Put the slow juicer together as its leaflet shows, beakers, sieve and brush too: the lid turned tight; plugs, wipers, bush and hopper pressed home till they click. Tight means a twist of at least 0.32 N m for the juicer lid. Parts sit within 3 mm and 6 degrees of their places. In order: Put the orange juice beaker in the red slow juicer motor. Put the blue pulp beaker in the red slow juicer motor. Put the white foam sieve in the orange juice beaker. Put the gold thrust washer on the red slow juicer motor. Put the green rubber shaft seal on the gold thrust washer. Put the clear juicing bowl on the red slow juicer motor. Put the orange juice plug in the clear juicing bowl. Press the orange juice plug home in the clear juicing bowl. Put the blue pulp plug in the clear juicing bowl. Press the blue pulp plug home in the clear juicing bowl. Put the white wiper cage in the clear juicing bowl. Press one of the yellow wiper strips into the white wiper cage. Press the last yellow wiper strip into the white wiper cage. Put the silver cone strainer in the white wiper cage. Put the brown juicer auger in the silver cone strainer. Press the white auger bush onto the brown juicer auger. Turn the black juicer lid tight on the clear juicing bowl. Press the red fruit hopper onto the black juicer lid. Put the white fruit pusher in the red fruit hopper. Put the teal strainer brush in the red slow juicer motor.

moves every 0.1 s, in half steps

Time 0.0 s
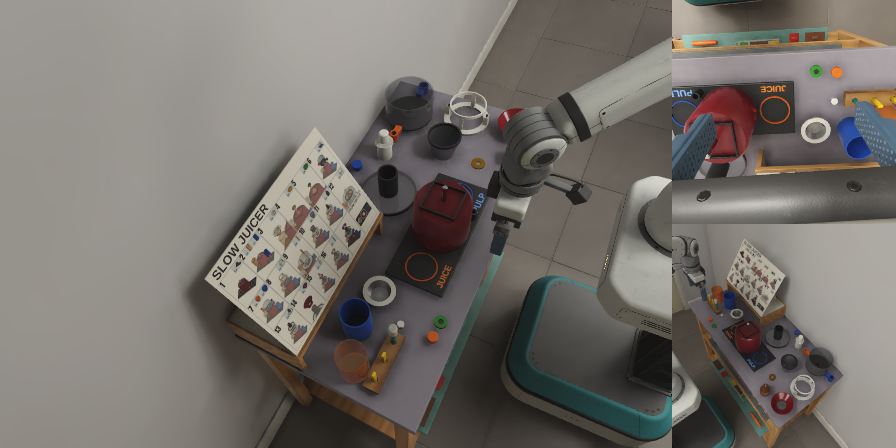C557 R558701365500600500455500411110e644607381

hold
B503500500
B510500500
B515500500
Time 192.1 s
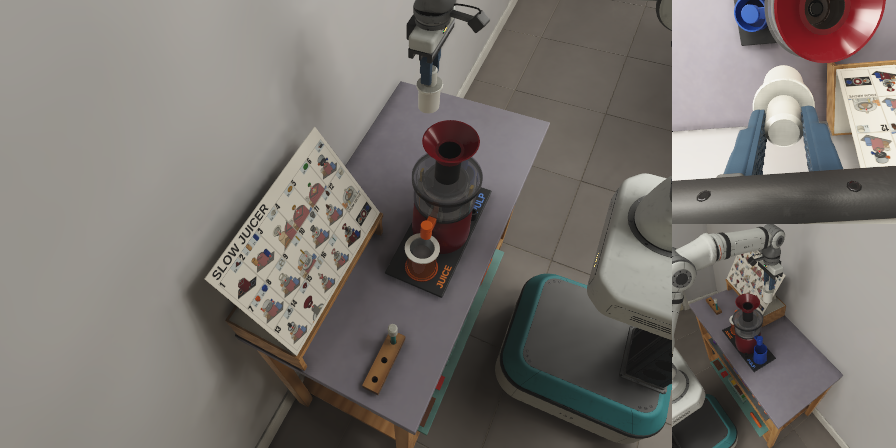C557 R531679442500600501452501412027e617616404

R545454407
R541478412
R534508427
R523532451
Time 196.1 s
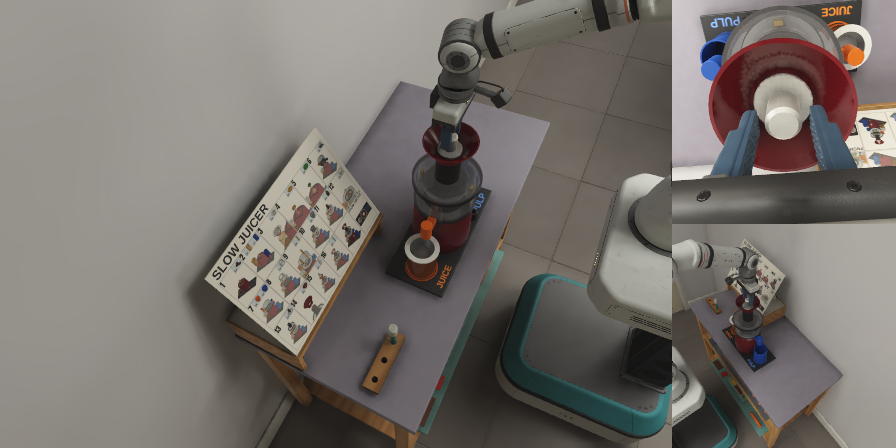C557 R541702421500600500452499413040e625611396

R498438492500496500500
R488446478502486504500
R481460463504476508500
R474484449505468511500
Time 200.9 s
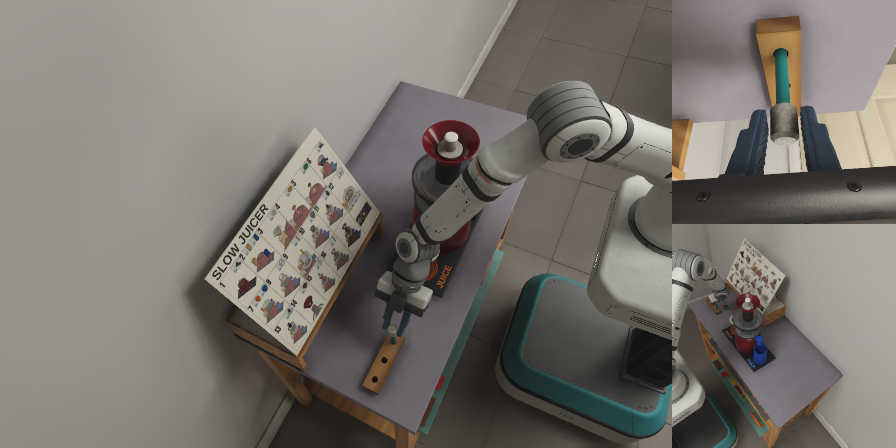C557 R504774344474585454587500452022e575648377

hold
hold
R500490500500500500494
R500474500
R500454500
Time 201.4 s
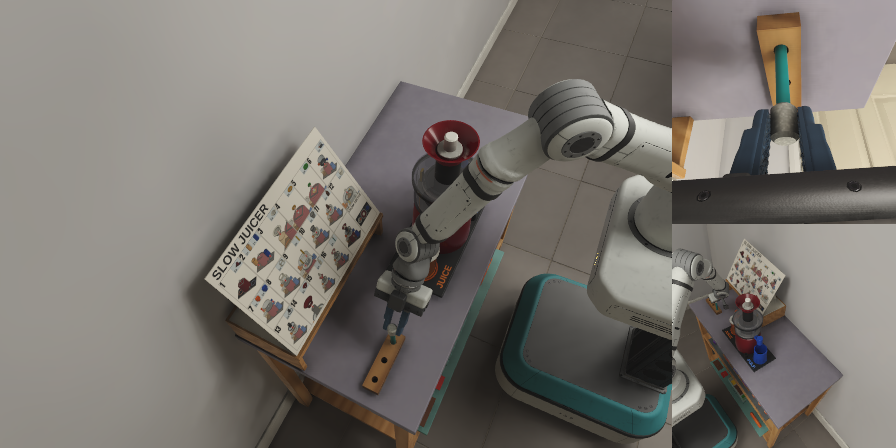C557 R504772344474585454588500452021e576647377

R503440499
R510426499500502500500
R521408502
R536400504500504500500
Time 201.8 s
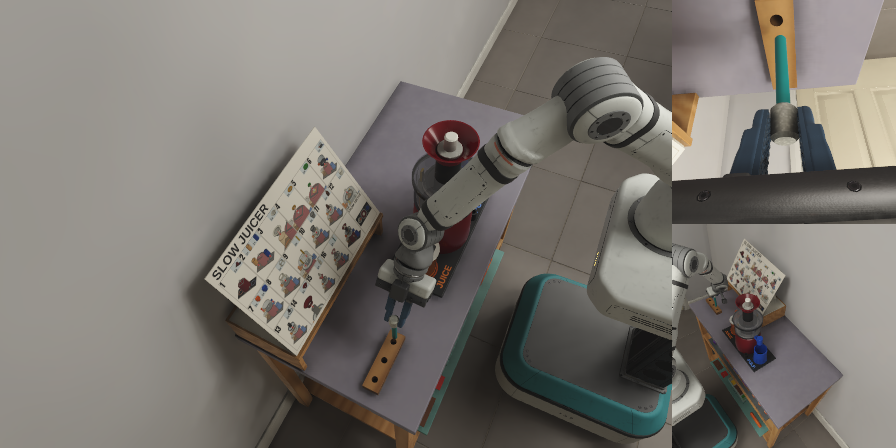C557 R506757344474585454587500451021e584637378

R550400507500506500500
R564408509500506500500
R572414511500508500500
R578422516500510500500
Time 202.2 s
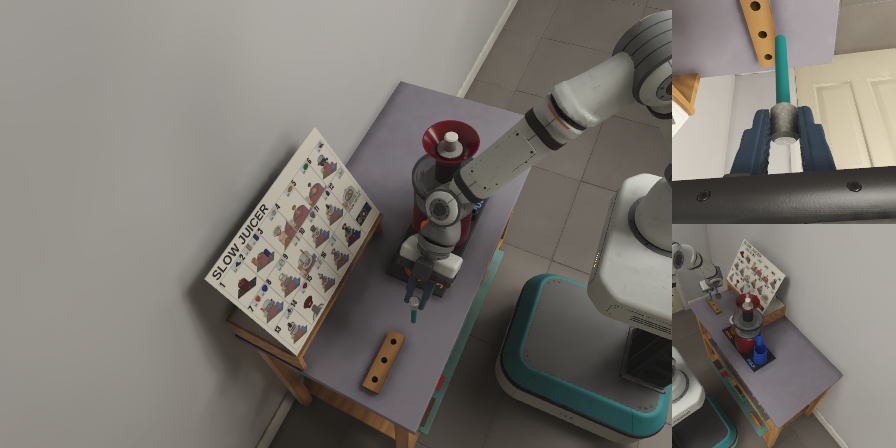C557 R518737346471585456585501447021e602622380

R583428519498510499500
R588434527499510497500
R589440532501512498500
R590448538500514500500
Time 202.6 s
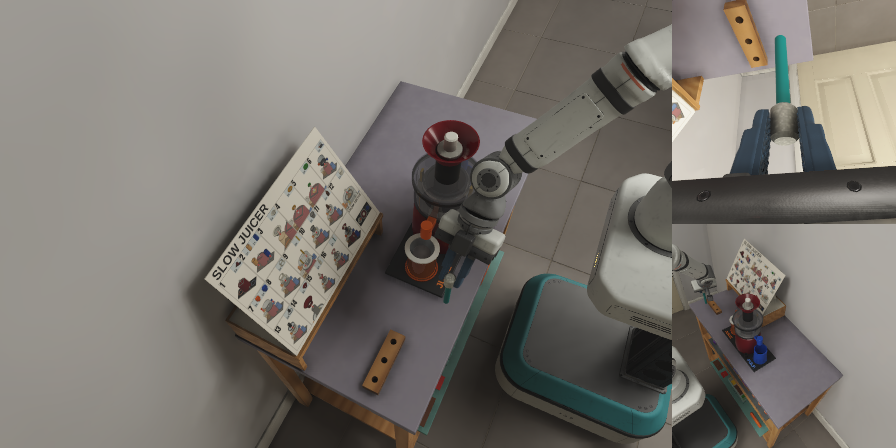C557 R535723351468585458580501440021e624611383

R590454545500516500500
R588460556501516498500
R584464565501516498500
R579472576500516500500
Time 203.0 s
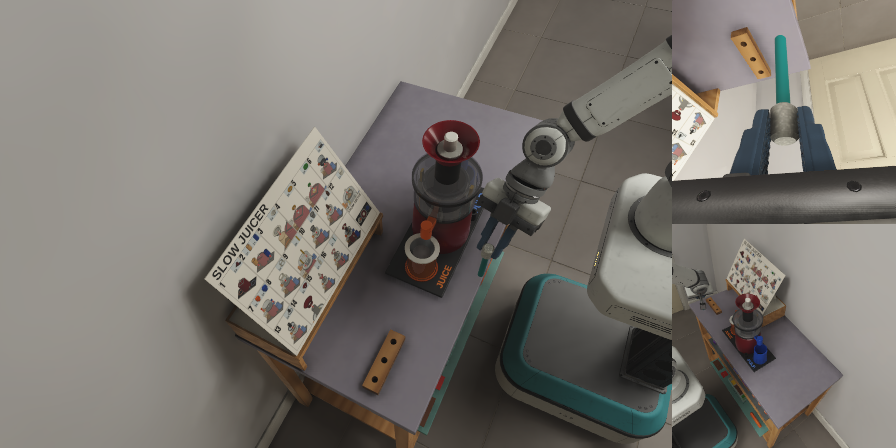C557 R553714361463585462573501431021e648606386

R570480587500518500500
R561490596501518498500
R551500601501518498500
R540510606501518498500
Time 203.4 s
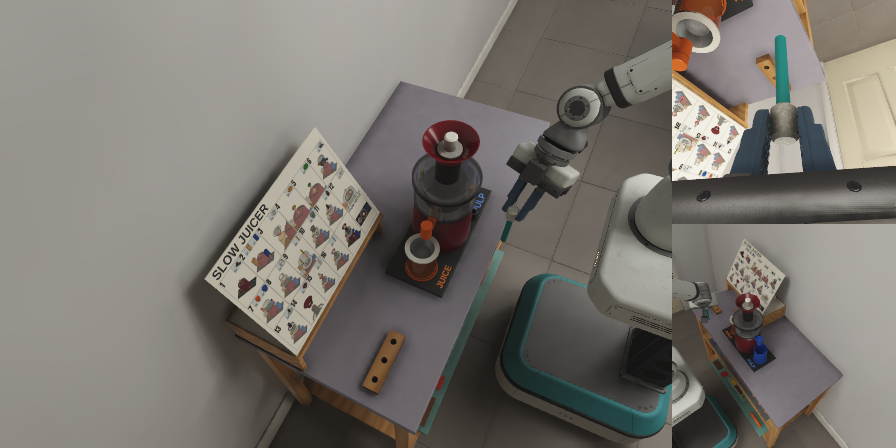C557 R565712377459584466565501424021e664606385

R528518610501518498500
R517526612501516498500
R510534612501516498500
R503544608501514498500
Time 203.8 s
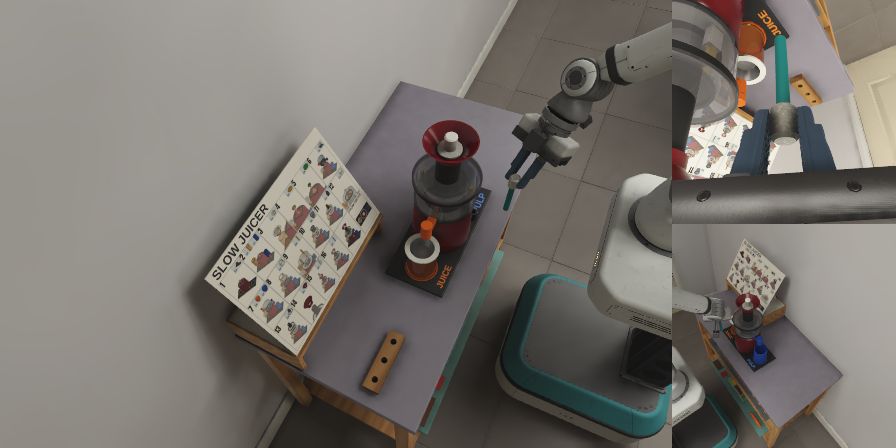C557 R571716402455585471554500416021e660606384

R498554604503514499500
R493566598502512501500
R491576590500510500500
R490586577500508500500
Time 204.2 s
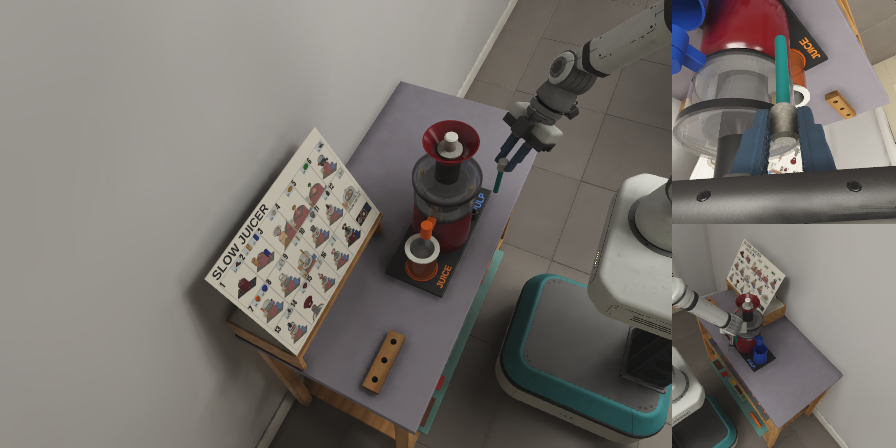C557 R571729421453585475547500412021e644607397

R490596563501508498500
R493602543503506499500
R496602524
R498590511
